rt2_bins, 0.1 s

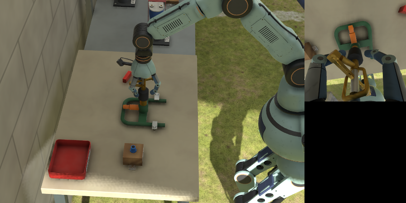R 541 56 975, 0 0 -100, -59 -80 0, 53, tips 0 -35 146, 29 17 146, -30 17 146. Base. Camera 310 1494 2265, 10 -73 -68, -99 -15 1

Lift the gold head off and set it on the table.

0 128 128 127 128 128 128 188 128 132 127 123 125 126 133 125 126 128 128 128
